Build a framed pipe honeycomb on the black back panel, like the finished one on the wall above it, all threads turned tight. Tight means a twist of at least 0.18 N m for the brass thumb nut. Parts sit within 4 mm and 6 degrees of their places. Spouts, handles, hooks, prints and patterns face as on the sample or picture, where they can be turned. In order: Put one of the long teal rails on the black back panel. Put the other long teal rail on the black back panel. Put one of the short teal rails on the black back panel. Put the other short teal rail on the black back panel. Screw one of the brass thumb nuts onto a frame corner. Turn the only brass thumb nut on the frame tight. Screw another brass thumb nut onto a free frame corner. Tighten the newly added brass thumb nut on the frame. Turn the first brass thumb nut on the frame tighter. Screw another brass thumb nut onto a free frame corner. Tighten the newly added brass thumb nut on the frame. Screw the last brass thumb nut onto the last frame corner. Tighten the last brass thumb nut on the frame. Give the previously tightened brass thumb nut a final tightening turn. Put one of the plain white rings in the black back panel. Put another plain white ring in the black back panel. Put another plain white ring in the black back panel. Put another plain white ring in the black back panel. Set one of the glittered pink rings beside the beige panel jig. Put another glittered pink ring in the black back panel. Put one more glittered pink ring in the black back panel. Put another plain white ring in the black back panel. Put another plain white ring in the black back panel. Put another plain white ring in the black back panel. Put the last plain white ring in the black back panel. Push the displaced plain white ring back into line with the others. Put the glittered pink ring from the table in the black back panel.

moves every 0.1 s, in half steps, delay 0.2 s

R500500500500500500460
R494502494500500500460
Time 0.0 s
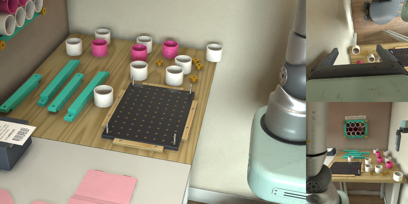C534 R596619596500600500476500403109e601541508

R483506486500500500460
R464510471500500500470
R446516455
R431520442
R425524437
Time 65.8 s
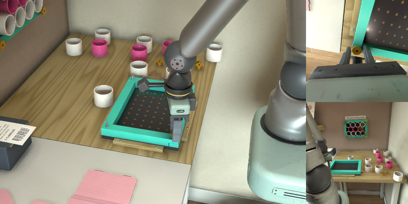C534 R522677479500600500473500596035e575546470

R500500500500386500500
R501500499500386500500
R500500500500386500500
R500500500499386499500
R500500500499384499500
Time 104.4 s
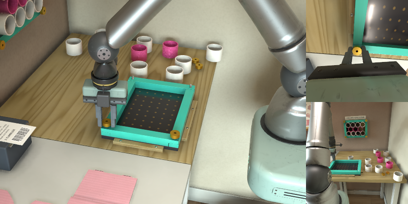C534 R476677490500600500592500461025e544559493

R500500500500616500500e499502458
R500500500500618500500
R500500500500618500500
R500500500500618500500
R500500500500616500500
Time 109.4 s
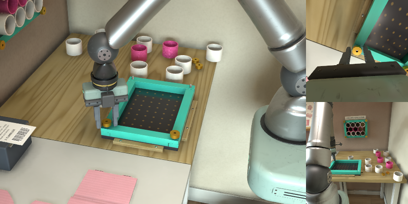C534 R476677490500600500588500547035e544560501

R500500500499394501500
R501500501500438500500
R500500500500480500500
hold
hold
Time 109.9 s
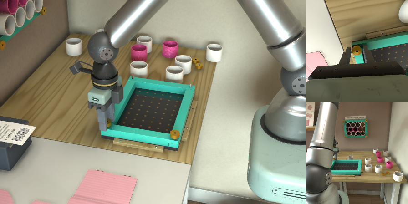C534 R476677490500600500534500594035e544561507

R500500500500500500484
hold
hold
hold
R500500500500512500500
R500500500500554500500
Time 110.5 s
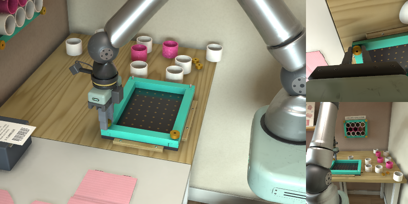C534 R476677490500600500534500594025e544561507

R500500500500596500500
R500500500500616500500
R500500500500618500500
R500500500500618500500
R500500500500618500500
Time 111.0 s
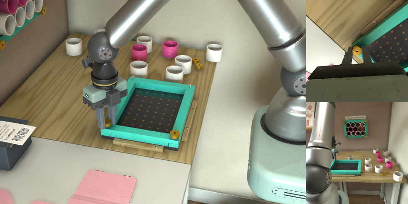C534 R476677490500600500588500548025e544560500

R500500500501618499500
R500500500500616500500
R500500500500616500500
R500502500501618499500
R500502500501618499500e499502458
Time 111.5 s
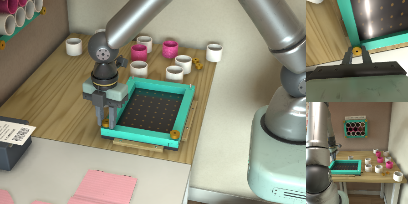C534 R476677490500600500582500442025e544559491

R500502500501618499500
R500502500501618499500
R500502500501616499500
R500502500501616499500
R500502500501618499500
